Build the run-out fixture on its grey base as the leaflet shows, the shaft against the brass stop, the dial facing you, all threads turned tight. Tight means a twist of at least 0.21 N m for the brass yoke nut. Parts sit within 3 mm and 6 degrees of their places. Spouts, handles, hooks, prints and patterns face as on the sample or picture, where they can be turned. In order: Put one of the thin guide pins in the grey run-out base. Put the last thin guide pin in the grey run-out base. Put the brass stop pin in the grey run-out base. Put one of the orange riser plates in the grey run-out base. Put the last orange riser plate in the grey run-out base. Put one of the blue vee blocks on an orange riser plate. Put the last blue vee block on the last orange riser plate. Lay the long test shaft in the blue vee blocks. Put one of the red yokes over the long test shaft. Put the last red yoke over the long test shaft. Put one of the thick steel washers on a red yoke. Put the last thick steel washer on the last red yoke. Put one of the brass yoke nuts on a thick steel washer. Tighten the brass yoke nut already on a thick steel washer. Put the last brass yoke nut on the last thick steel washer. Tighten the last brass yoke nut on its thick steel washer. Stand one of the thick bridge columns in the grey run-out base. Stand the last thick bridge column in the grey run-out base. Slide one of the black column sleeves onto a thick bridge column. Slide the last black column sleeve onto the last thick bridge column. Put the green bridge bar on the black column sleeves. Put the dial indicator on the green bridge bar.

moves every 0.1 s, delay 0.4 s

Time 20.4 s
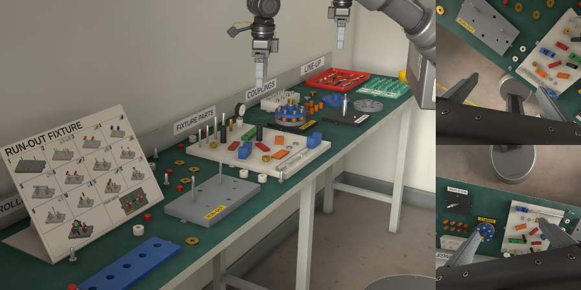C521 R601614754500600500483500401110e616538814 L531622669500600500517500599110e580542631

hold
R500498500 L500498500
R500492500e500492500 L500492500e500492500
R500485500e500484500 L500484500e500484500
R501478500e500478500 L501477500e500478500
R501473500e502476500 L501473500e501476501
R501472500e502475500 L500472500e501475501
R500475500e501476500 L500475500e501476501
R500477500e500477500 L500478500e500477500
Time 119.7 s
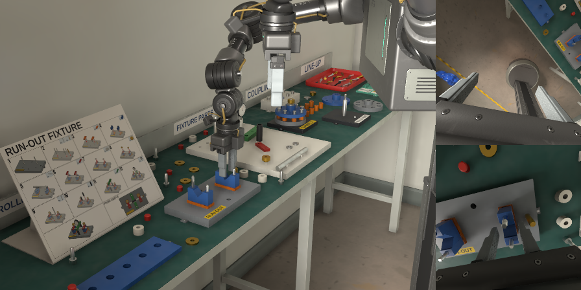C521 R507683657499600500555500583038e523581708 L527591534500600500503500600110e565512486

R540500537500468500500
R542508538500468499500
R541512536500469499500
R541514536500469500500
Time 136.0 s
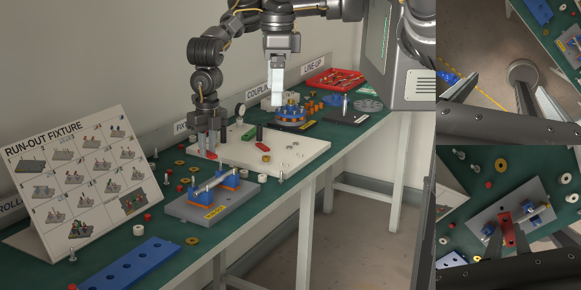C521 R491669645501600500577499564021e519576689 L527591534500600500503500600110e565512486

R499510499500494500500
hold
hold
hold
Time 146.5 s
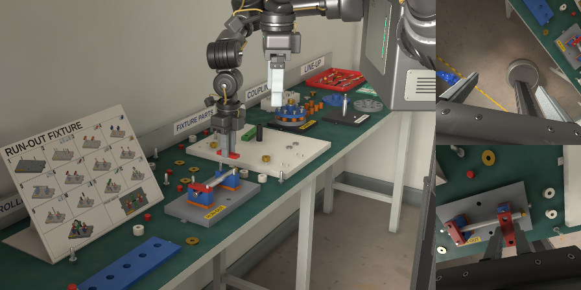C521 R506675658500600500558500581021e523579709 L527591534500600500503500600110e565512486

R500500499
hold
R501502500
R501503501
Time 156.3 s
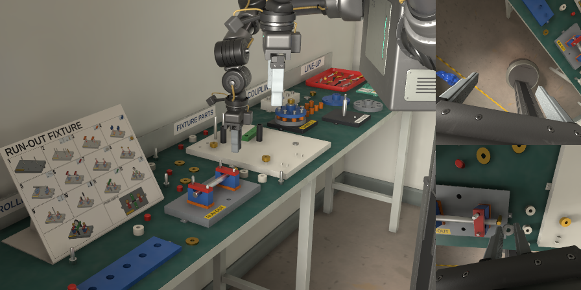C521 R510674668500600500531500595021e527578719 L527591534500600500503500600110e565512486

R467492456500508501500
R467497456499508501500
R470506461499508500500
R476514468500508500500
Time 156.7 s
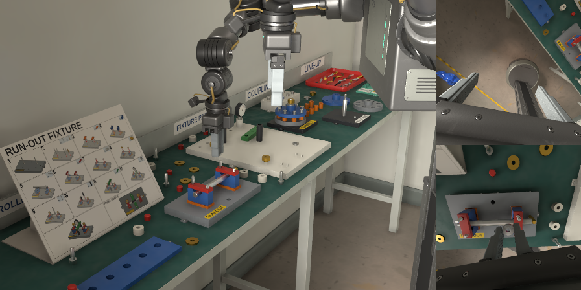C521 R496670650500600500542500591021e521577699 L527591534500600500503500600110e565512486

R485517482500507501500
R494515493500505501500
R499510501
hold
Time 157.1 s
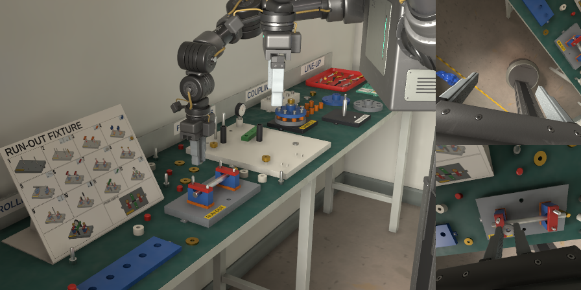C521 R484672634501600500553500585021e519579677 L527591534500600500503500600110e565512486

hold
hold
hold
hold
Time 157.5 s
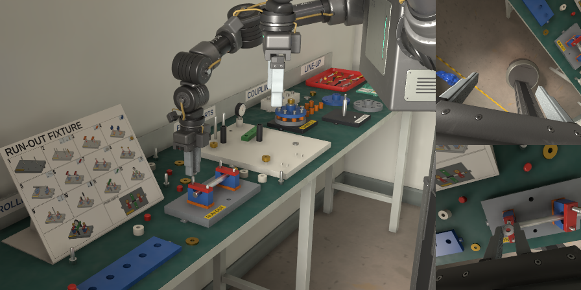C521 R482676633500600500556500583021e520583674 L527591534500600500503500600110e565512486

R500502500
R500504500
R501505500
R501506500
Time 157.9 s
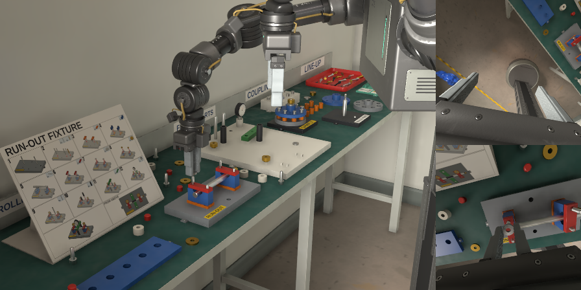C521 R482676633500600500556500583021e520583674 L527591534500600500503500600110e565512486

R500506500
R500506500
R500506500
R500506500
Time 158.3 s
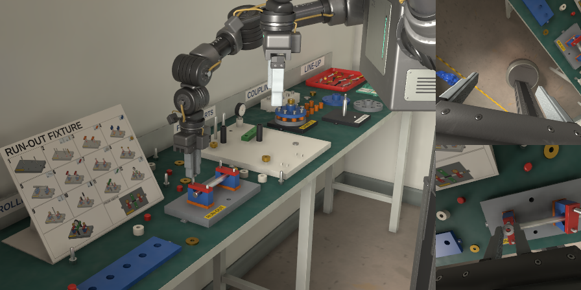C521 R482678633500600500556500583021e520584673 L527591534500600500503500600110e565512486

R500506500
R500506500
R500506500
R500505500
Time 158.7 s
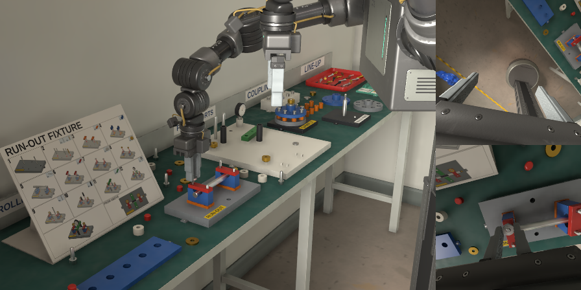C521 R482681633500600500556500583021e520586672 L527591534500600500503500600110e565512486

R500505500
hold
hold
R500500500500500500513
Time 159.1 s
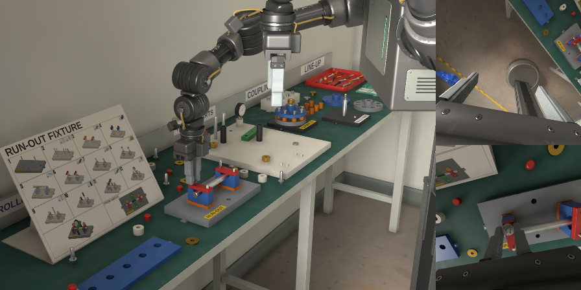C521 R482683633500600500556500583021e521587671 L527591534500600500503500600110e565512486

hold
hold
hold
hold
R501496501
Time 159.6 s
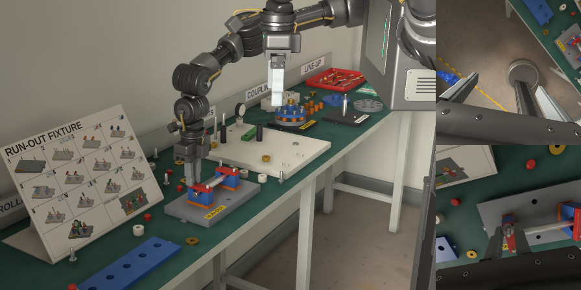C521 R482684633500600500556500583021e521588671 L527591534500600500503500600110e565512486

R501490501
R501477502
R502463503500499500504
R508456511500498500500e493462526
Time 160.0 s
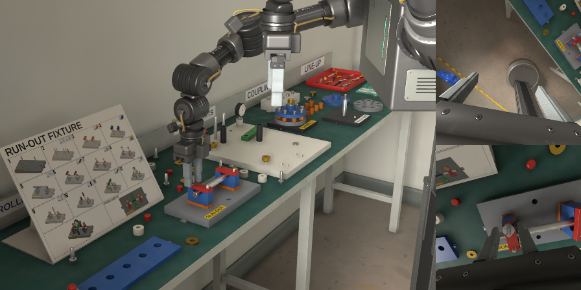C521 R482684632500600500556500583034e521588671 L527591534500600500503500600110e565512486

R518458523500497500500e494458539
R527470535500497500500e498463549
R533484543500497499500e505477555
R536497548500497499500e508490556
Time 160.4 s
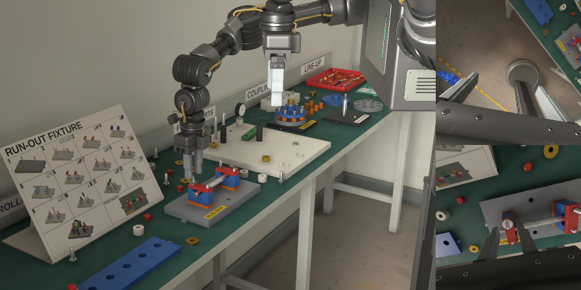C521 R483673634500600500556500583034e519578678 L527591534500600500503500600110e565512486

R537505548500497499500e511498554
R536508547500497499500
R536510546500497499500
R536510547500496499500
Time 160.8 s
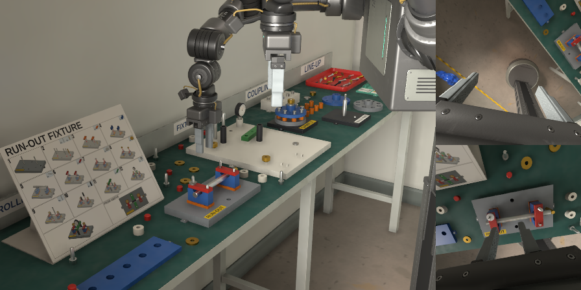C521 R494663648499600500552500585038e520567699 L527591534500600500503500600110e565512486

R536510547500496499500
R536510547500497500500
R536511547500497500500
R535510546500497500500
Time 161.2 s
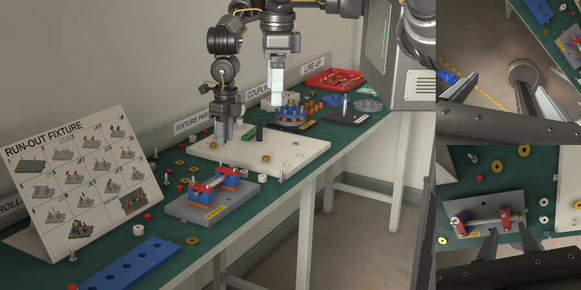C521 R508666667500600500548500588038e527569720 L527591534500600500503500600110e565512486

R535510547500497499500
R536510546500497499500
R536510546500497500500
R535510546501497500500
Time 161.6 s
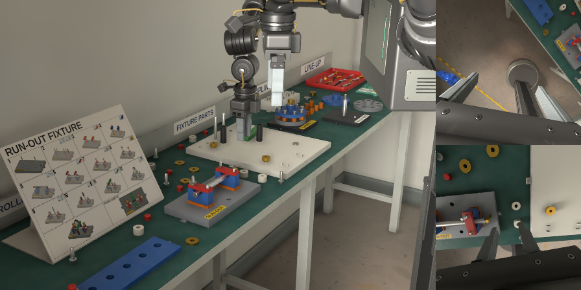C521 R523670686499600500544501590038e539571739 L527591534500600500503500600110e565512486

R535510546501497500500
R535510547500497500500
R536510547500497500500
R536510546500496500500
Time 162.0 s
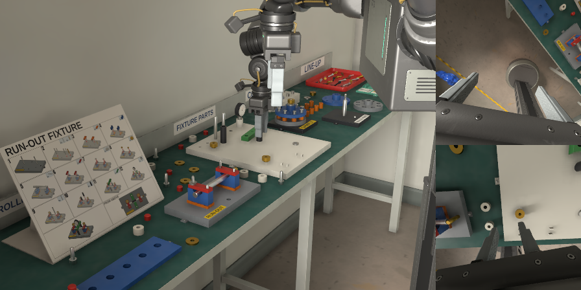C521 R537674704500600500540501592038e557574756 L527591534500600500503500600110e565512486

R535511546500496500500
R533512544500497500500
R531514541500497500500
R523513530500497500500
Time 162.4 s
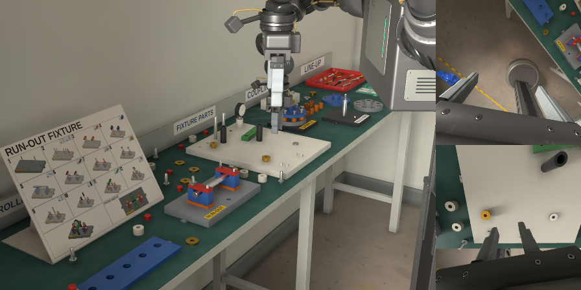C521 R552678723500600500536500593038e581575769 L527591534500600500503500600110e565512486

R514512519501498500500
R506508509
R502504503
hold
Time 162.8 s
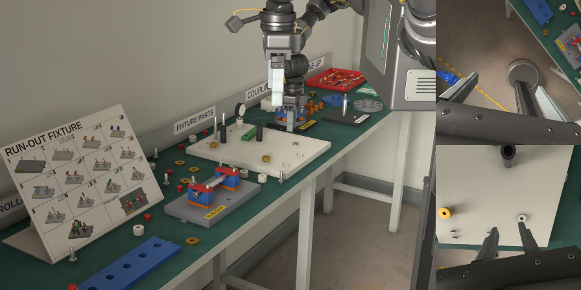C521 R565683740500600499531500595038e600574774 L527591535500600500503500600110e565512486

hold
hold
R500502500
R500506499
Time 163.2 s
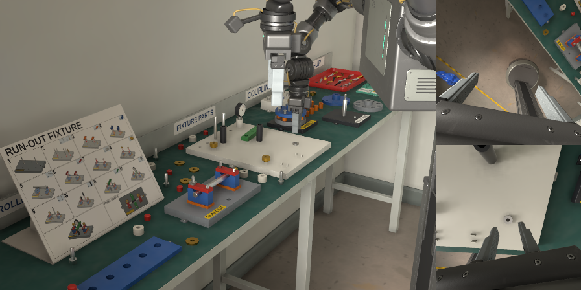C521 R567686744500600500530500595038e601574774 L527591534500600500503500600110e565512486

R500512499
R500516499
R500520500
R500521499
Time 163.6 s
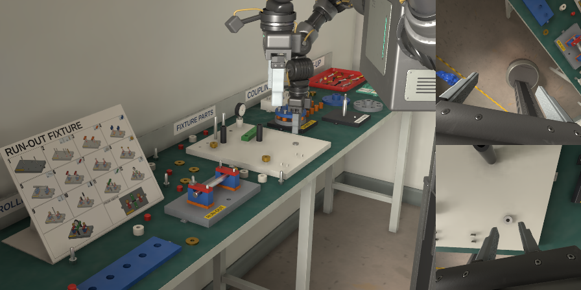C521 R568687744500600500530500595038e601574774 L527591534500600500503500600110e565512486

R500517500
R500512500
R501506500
R500503499e502504500
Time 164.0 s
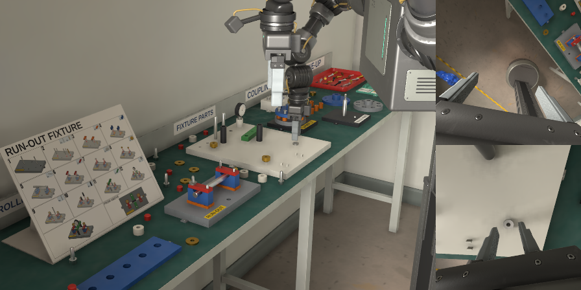C521 R568695744500600500530500595038e596578772 L527591534500600500503500600110e565512486

hold
hold
hold
R500500500500500500462
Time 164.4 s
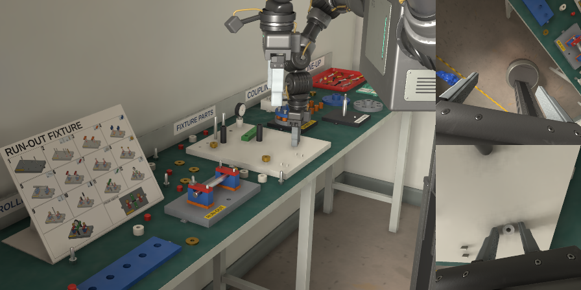C521 R568698743500600500530500595038e594580772 L527591534500600500503500600110e565512486

hold
hold
hold
hold
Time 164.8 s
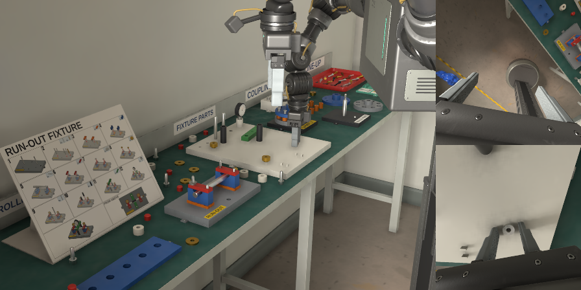C521 R568698744500600500530500595035e595580772 L527591534500600500503500600110e565512486

hold
R499494499
R497488496
R491481488500501500500
R483478478500502500500
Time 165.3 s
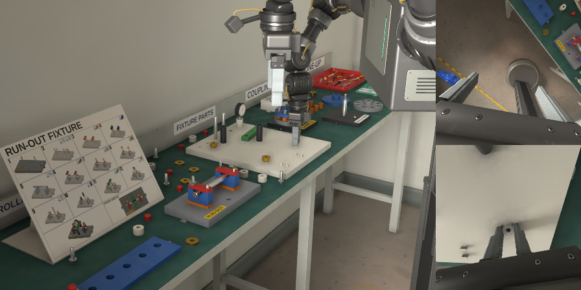C521 R568698744500600500530500595021e595580772 L527591534500600500503500600110e565512486

R475479468500503500500
R469482461500503500500
R466485458500504499500
R466488457500504499500e449506480
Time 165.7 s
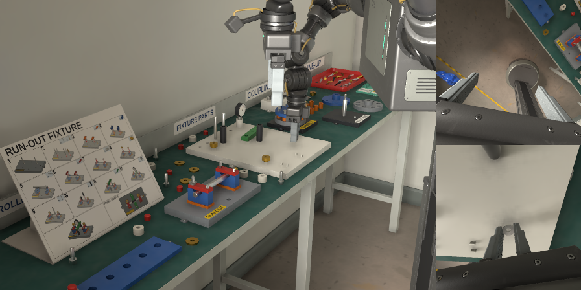C521 R564692739500600500531500595021e594578772 L527591535500600500503500600110e565512486

R467489457500504500500e448503476
R466489456500504500500
R466490457500504500500
R466490457500504500500
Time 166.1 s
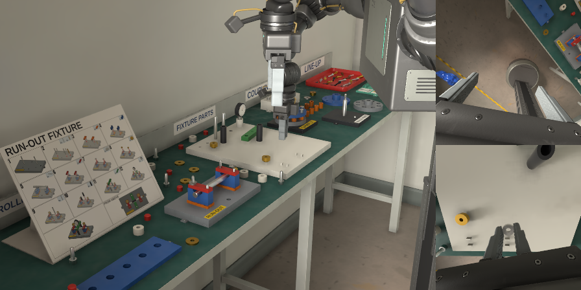C521 R551685723500600500536500593021e577581766 L527591534500600500503500600110e565512486

R466490457500504500500
R466490457500504500500
R467490457500504500500e461495463
R466490457500505500500
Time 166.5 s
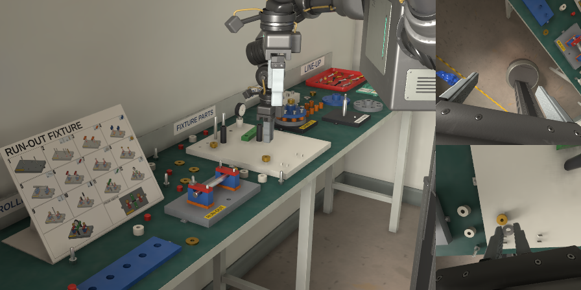C521 R537681706500600500542500591021e557582755 L527591534500600500503500600110e564512486

R467490457500504500500
R466490457500504500500
R466491457500504501500
R467493458500504501500
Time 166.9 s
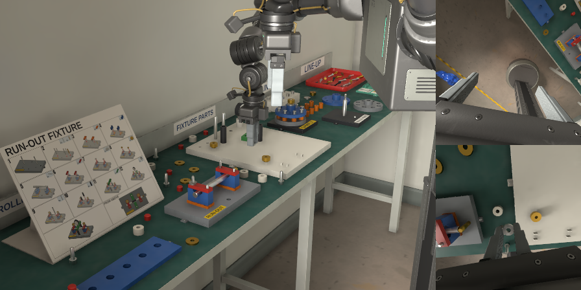C521 R523677688500600500547500588021e540581739 L527591534500600500503500600110e565512486

R469496460499504501500
R474500466499504500500
R483505478500503500500
R492509490500502500500
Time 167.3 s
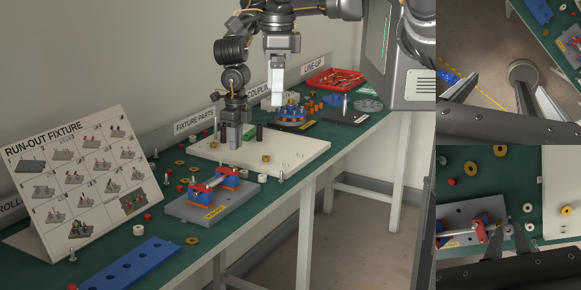C521 R509674671500600500552500585021e529580722 L527591534500600500503500600110e565512486

R498507498500502501500
R500503501
hold
hold
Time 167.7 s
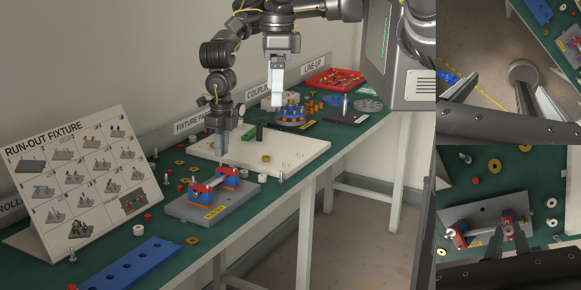C521 R502675660500600500556500583021e524581711 L527591534500600500503500600110e565512486

hold
R500501500
R500502500
R500504501
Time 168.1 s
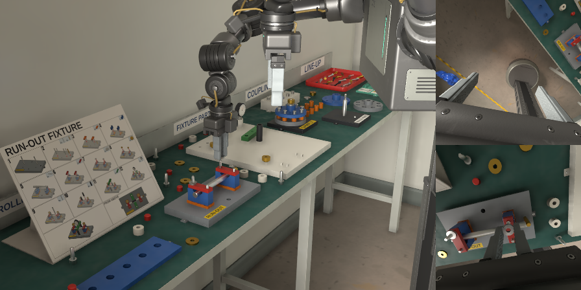C521 R501676661499600500557500582021e525582711 L527591535500600500503500600110e565512486

R500505501
R500505500
R500505499
R500506499
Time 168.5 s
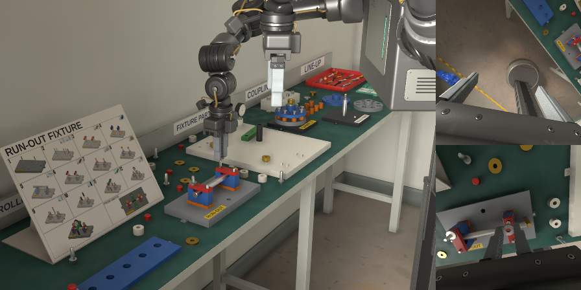C521 R501677661500600500557500582021e525583710 L527591534500600500503500600110e565512486

R500506500
R500506501
R501506501
R501506500
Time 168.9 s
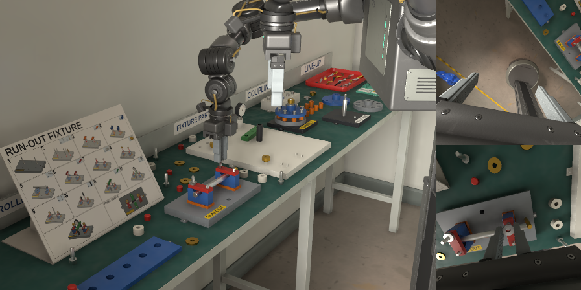C521 R501679661500600500557500582021e525584710 L527591534500600500503500600110e565512486

R500506500
R500506500
R500506500
R500504500
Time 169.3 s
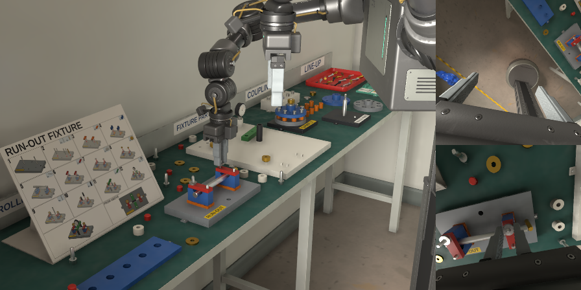C521 R501682661500600500557500582021e525586710 L527591534500600500503500600110e565512486

hold
hold
R500501500500500499513
hold
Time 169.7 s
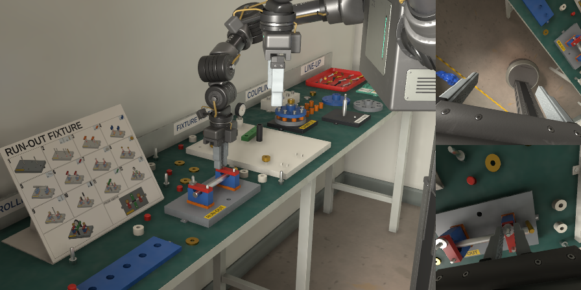C521 R501684661500600500557500582021e525587709 L527591534500600500503500600110e565512486

R500501500500500500500
Re499498499
hold
hold
R500497500
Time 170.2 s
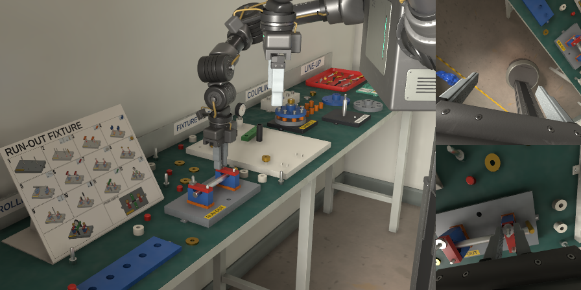C521 R501684661500600500557500582032e525587709 L527591534500600500503500600110e565512486

R500492500
R500484501
R501472502
R505463505500497500510
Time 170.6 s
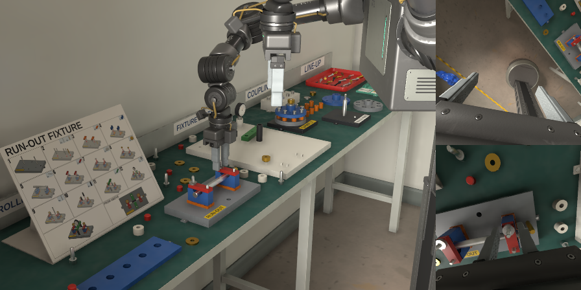C521 R501684661500600500557500582034e525587709 L527591534500600500503500600110e565512486

R513460515500490500500e502462520
R522468526500483500500e507463528
R529483535500480499500
R533498540500480499500
